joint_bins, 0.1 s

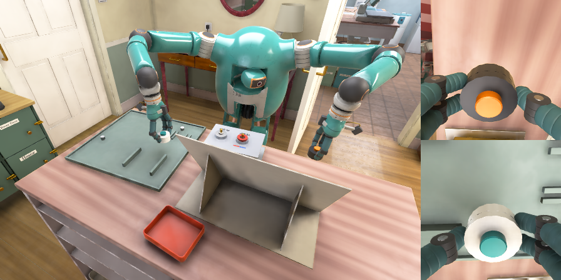R joints 103 72 -87 89 107 -76 -139, 540 -271 931, 0 12 -99, -100 8 1, 42, tips 0 -29 145, 12 29 146, -12 30 146. L joints 101 79 -82 93 -73 81 30, 515 301 963, -1 -13 -99, 100 -8 0, 42, tips 0 29 145, 12 -29 146, -12 -30 147. Torso joints 447. Base. Camera 1198 101 1460, -77 -21 -60, -27 96 1

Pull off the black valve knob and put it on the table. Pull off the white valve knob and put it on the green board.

123 128 128 124 127 131 123 55 128 128 128 128 128 128 128 128 128 120 130 127 122 127 122 118 54 128 128 128 128 128 128 128 128 128 128 128 128 128
